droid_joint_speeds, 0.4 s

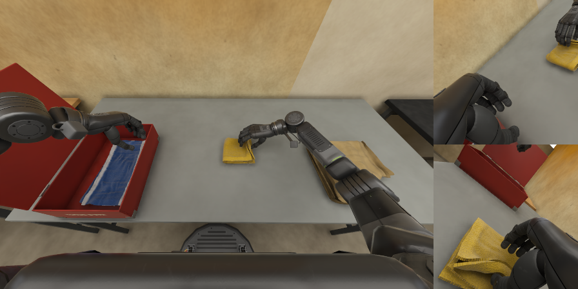R joints 44 36 -44 70 111 -72 -81, 489 -142 51, 0 40 -91, 0 91 40, 42, tips 15 18 124, 21 75 125, 4 75 125, -12 76 121, -28 78 109. L joints 92 88 -85 133 86 -52 26, 363 257 243, 1 -20 -98, -91 41 -9, 32, tips 15 -23 124, 21 -70 126, 4 -70 125, -13 -70 122, -28 -72 110. Torso joints 318. Base. Head 0 52. Camera 78 1 601, 60 0 -80, 0 -100 0

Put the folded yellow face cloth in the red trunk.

[0.06, 0.07, -0.07, 0.07, -0.14, -0.01, 0.12, 0.56, 0.000, 0.000, 0.000, 0.000, 0.000, 0.000, 0.000, 0.000, 0.000, 0.000, 0.000, 0.000, 0.000, 0.000, 0.000, 0.00, 0.00, 0.00, 0.00, 0.00, 0.00, 0.00, 0.67, 0.000, 0.000, 0.000, 0.000, 0.000, 0.000, 0.000, 0.000, 0.000, 0.000, 0.000, 0.000, 0.000, 0.000, 0.000, 0.000, 0.000, 0.000, 0.000, 0.00, 0.00]
